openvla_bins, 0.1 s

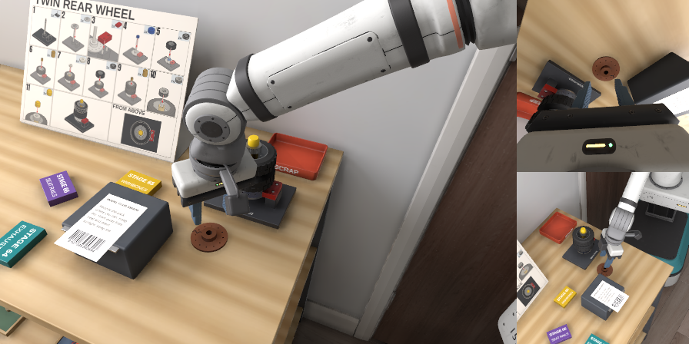R -75 64 591, -13 62 77, -89 27 -37, 44. Camera 492, 4 -77 -63

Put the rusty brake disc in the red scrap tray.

127 133 130 129 131 131 102
